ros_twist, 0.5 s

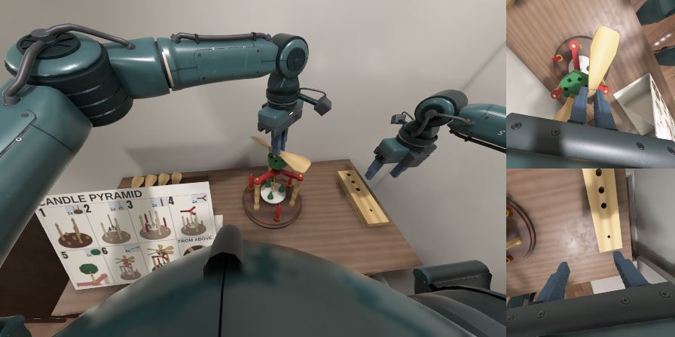R 381 -429 223, 0 -1 -100, -2 -100 1, 70. L 436 -118 308, -7 -4 -100, -66 75 2, 12. Base. Head -7 48. Camera 107 -10 605, 66 -8 -74, -12 -99 0

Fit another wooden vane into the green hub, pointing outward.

right_twist: {linear: {x: 0.000, y: 0.000, z: 0.000}, angular: {x: 0.00, y: 0.00, z: 0.00}}
right_gripper: {position: 0.070}
left_twist: {linear: {x: 0.004, y: -0.039, z: -0.023}, angular: {x: -0.02, y: 0.00, z: -0.25}}
left_gripper: {position: 0.007}
cmd_vel: {linear: {x: 0.000, y: 0.000}, angular: {z: 0.000}}
head: {pan: 0.00, tilt: 0.00}
